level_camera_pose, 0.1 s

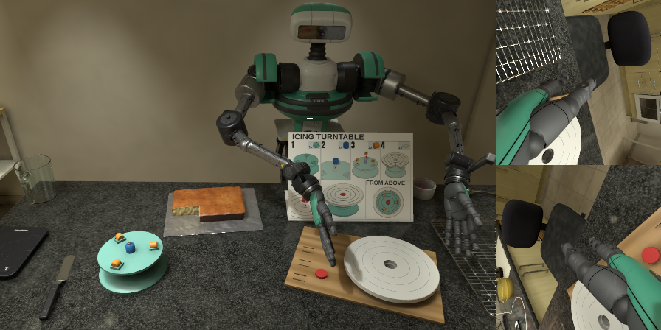R 270 608 792, 89 4 -46, -35 71 -62, 48, tips 68 88 86, 34 145 95, 6 157 97, -23 148 93, -49 124 82. L 512 598 806, -81 3 -59, -43 -71 56, 48, tips 69 -88 87, 34 -144 96, 6 -157 97, -23 -148 94, -50 -124 82. Base. Camera 787, 0 48 88, 100 0 0
R568652448589504454465571438048t500500500i500500500m500500500r500500500l500500500 L628650451419503441457429556048t500500500i500500500m500500500r500500500l500500500 B500500500

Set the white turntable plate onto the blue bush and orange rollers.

R567654448589504454465571438048i500501499 L628652451419503441457429556048t499500500i500498497
